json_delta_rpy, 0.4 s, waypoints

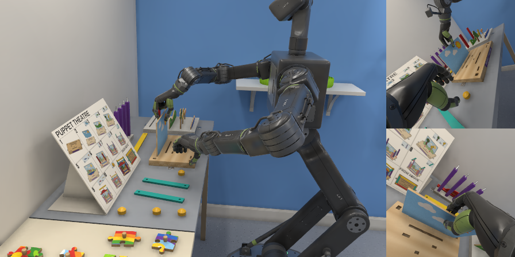R 546 -106 959, 8 2 -100, 100 -2 8, 13, tips 15 30 124, 24 58 126, 6 58 125, -10 41 57, -22 41 51. L 400 151 897, 31 -39 -87, -54 68 -49, 45, tips 15 -17 124, 21 -76 125, 4 -77 125, -12 -78 122, -27 -79 109. Base. Camera 263 1333 1413, 10 -94 -32, -99 -11 2

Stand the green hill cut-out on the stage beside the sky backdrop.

{"right": {"position": {"x": 1.3, "y": -46.0, "z": 35.4}, "grip": 0.21, "thumb": {"thumb_x": 0.0, "thumb_y": -1.0, "thumb_z": 0.0}, "index": {"index_x": -0.4, "index_y": 6.2, "index_z": -0.1}, "middle": {"middle_x": 0.0, "middle_y": 6.0, "middle_z": 0.0}, "ring": {"ring_x": 0.1, "ring_y": -1.9, "ring_z": 6.8}, "little": {"little_x": 0.0, "little_y": -1.1, "little_z": 4.8}}, "left": {"position": {"x": 0.0, "y": -0.2, "z": 0.1}, "rotation": {"roll": 0.1, "pitch": 0.3, "yaw": 0.2}, "thumb": {"thumb_x": 0.1, "thumb_y": 0.3, "thumb_z": 0.0}, "index": {"index_x": -0.1, "index_y": 0.2, "index_z": 0.0}, "middle": {"middle_x": 0.0, "middle_y": -0.1, "middle_z": 0.0}, "ring": {"ring_x": 0.0, "ring_y": 0.0, "ring_z": -0.1}, "little": {"little_x": 0.1, "little_y": -0.2, "little_z": 0.4}}, "base": {"forward": -0.1, "left": -0.1, "turn_left": 0.0}}
